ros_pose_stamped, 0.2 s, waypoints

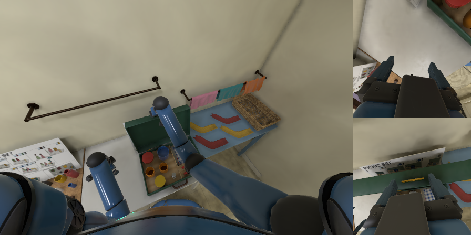R 660 120 386, 46 19 -87, 38 -93 0, 86. L 372 411 204, 14 15 -98, -66 -72 -21, 94. Base. Head 0 50. Camera 152 0 982, 62 0 -78, 0 -100 0
right_pose: {position: {x: 0.6595, y: 0.1197, z: 0.3859}, orientation: {x: -0.948, y: -0.185, z: -0.254, w: 0.051}}
right_gripper: {position: 0.0856}
left_pose: {position: {x: 0.3720, y: 0.4112, z: 0.2036}, orientation: {x: -0.926, y: 0.363, z: -0.040, w: 0.097}}
left_gripper: {position: 0.0940}
base: {forward: 0.0000, left: 0.0000, turn_left: 0.000}
head: {pan: 0.002, tilt: 0.874}

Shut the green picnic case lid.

right_pose: {position: {x: 0.6636, y: 0.1212, z: 0.3785}, orientation: {x: -0.948, y: -0.185, z: -0.254, w: 0.051}}
left_pose: {position: {x: 0.3716, y: 0.4111, z: 0.2034}, orientation: {x: -0.926, y: 0.363, z: -0.040, w: 0.097}}
base: {forward: -0.0001, left: 0.0001, turn_left: 0.000}
head: {pan: -0.001, tilt: 0.874}
